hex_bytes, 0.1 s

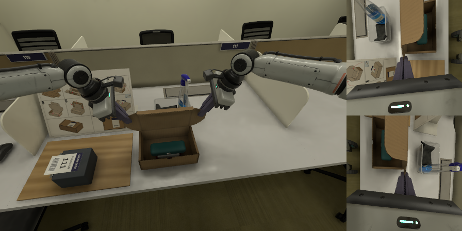R 114 438 462, -33 92 19, -2 -21 98, 2. L -178 439 422, 27 92 27, 24 21 -95, 2. Base. Camera 1367, 0 70 71, 100 0 0

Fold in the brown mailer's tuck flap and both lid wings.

8027CC8007987FE93CFFC8028378008727F66CDFFF800800800
